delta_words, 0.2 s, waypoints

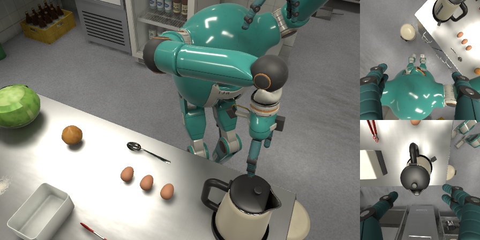R 198 588 420, 9 99 -13, 44 8 90, 90, tips 0 -54 145, 12 53 146, -12 53 146. L 257 414 760, 0 100 0, -94 0 -34, 126, tips 0 75 145, 12 -74 147, -12 -74 147. Camera 1745, 1 74 67, 100 -1 0

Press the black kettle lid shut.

done
